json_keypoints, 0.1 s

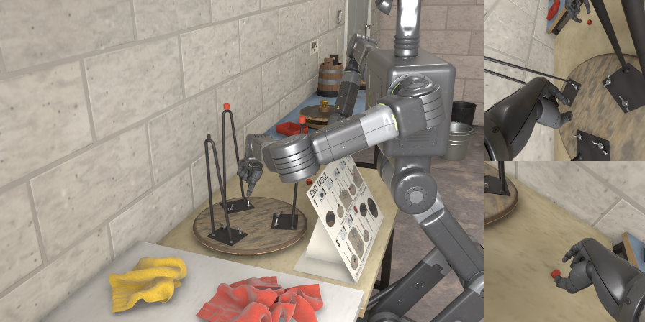R 217 -433 56, 7 16 -98, 93 -38 0, 20, tips 15 23 124, 15 71 125, 6 43 75, -10 40 66, -22 39 59. L 439 -81 142, 27 -1 -96, 3 100 -1, 7, tips 15 -31 124, 15 -62 125, 6 -43 75, -10 -40 66, -21 -39 59. Base. Camera 381 1360 818, 5 -93 -37, -100 -4 -4
{"right": {"points": [209.1, -452.4, 173.7, 199.1, -425.4, 55.5, 235.9, -440.3, 55.6], "thumb": [15.3, 22.8, 124.0], "index": [15.0, 71.4, 125.4], "middle": [6.5, 43.5, 74.5], "ring": [-10.0, 40.0, 65.9], "little": [-21.6, 39.1, 59.1]}, "left": {"points": [406.6, -78.8, 257.6, 439.8, -67.1, 142.0, 439.1, -94.2, 142.3], "thumb": [14.7, -30.6, 124.4], "index": [15.3, -62.1, 125.4], "middle": [6.2, -43.2, 74.7], "ring": [-9.7, -39.9, 65.8], "little": [-21.3, -38.6, 59.4]}, "base": [0.0, 0.0, 0.000]}

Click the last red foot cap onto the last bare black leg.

{"right": {"points": [209.3, -451.7, 167.7, 198.7, -425.1, 49.5, 235.4, -440.0, 49.5], "thumb": [15.5, 22.9, 124.0], "index": [15.5, 72.3, 125.6], "middle": [6.4, 43.5, 74.0], "ring": [-10.1, 40.3, 65.4], "little": [-21.3, 39.2, 59.1]}, "left": {"points": [406.8, -78.6, 257.6, 439.9, -66.8, 142.0, 439.1, -94.2, 142.3], "thumb": [14.7, -30.4, 124.4], "index": [14.9, -62.8, 125.5], "middle": [6.1, -43.1, 74.7], "ring": [-10.2, -40.0, 65.9], "little": [-21.0, -38.5, 59.5]}, "base": [0.1, -0.1, 0.000]}
